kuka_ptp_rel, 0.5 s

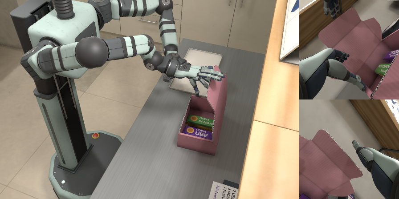R joints 121 14 63 104 56 50 -8, 615 -23 1080, 61 5 -79, 79 5 61, 23, tips 46 87 62, 22 118 85, 3 129 85, -15 122 82. L joints 89 43 53 106 -34 37 -97, 605 96 943, 64 -29 -71, -66 28 -70, 81, tips 14 9 102, 18 -89 104, 3 -89 105, -11 -91 103. Torso joints 730. Base. Camera 752 -837 1779, -28 67 -69, 92 38 -1

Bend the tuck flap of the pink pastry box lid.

R: PTP_REL {A1 -5.24, A2 -2.42, A3 -5.16, A4 2.73, A5 -1.39, A6 16.58, A7 4.89}
R: GRIP(23.6)
